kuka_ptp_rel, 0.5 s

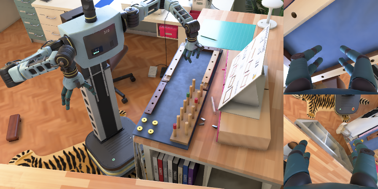R joints 116 69 -88 110 109 -111 -45, 401 -300 1218, 0 0 -100, 0 100 0, 112, tips 19 -66 131, 19 66 131, -19 66 131, -19 -66 131. L joints 87 105 -99 117 -97 81 -77, 324 482 985, -1 4 -100, 0 -100 -4, 43, tips 19 30 131, 19 -29 131, -19 -30 131, -19 29 131. Torso joints 768. Base. Camera 1314 -574 2049, -61 40 -69, 62 78 -9

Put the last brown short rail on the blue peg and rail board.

R: PTP_REL {A1 0.03, A2 0.05, A3 0.02, A4 0.07, A5 0.03, A6 -0.02, A7 0.03}
L: PTP_REL {A1 -2.76, A2 -16.05, A3 2.77, A4 5.72, A5 -1.56, A6 1.08, A7 3.19}
L: GRIP(43.5)
